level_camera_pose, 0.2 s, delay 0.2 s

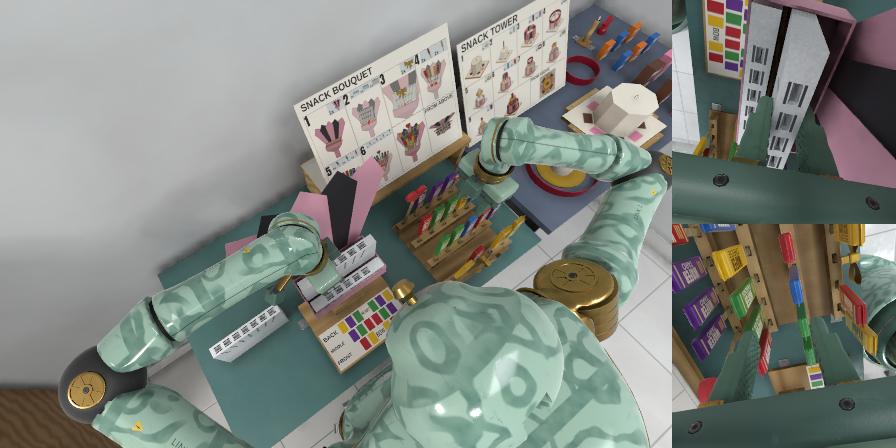R 262 703 381, 0 100 -1, 56 -1 -83, 44. L -54 677 219, 16 98 11, -57 0 82, 20. Base. Camera 905, -5 90 43, 100 5 0
R566676345500600499556499417044 L486669305516598511443500582020 B500500500

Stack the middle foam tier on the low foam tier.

L487675305516598511443500582020
